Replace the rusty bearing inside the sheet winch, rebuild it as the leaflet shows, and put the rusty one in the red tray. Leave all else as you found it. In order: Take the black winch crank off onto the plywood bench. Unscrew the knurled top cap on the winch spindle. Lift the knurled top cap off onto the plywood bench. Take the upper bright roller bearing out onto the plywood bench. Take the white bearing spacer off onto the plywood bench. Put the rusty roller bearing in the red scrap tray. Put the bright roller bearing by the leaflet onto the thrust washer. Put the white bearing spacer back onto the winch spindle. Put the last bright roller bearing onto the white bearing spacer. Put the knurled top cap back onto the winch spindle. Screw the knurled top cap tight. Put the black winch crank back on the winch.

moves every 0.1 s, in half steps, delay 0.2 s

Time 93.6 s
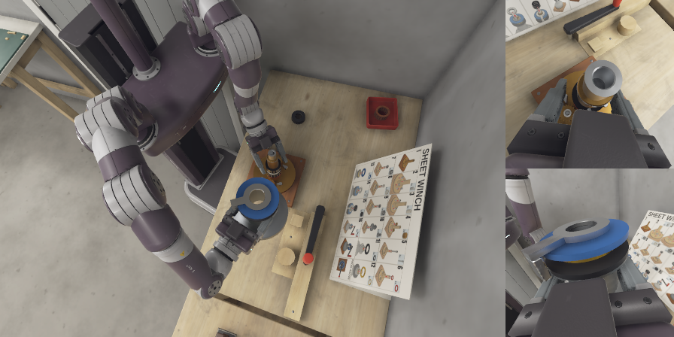C568 R488677299555506583584500445074e435616285 L495724340533572438412500453072e479614369

R502490524 L505468573514486508500
R505490545501502498500 L540476561512478507500
R511492572503502499500 L566484554514472508500
R514492593503502499500 L575494557514468511500
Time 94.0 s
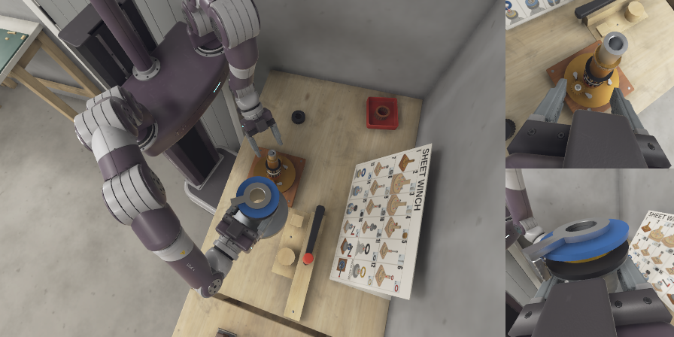C568 R488677301555506583584500445074e435616286 L493717354532578447414500449072e479604375

R514490604504500498500 L566504561515468514500
R513490606504500498500 L550512568516470516500
R512490605505500499500 L534522572519472519500
R511492602e539484544 L526528574521472520500e520502517
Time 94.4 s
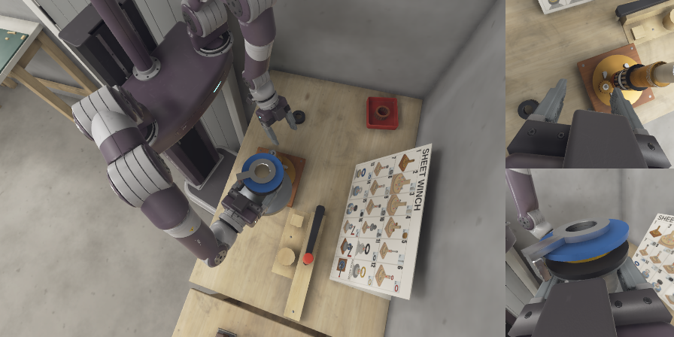C568 R492676318557505582582500443074e439611294 L507716365535586462427499432072e489598385

R509498594503500499500 L521534573520474521500
R506506579503502499500 L520540572516474524506
R504528551 L520546572516474524500
R499550525e515522507 L520552572516474524509e561540527
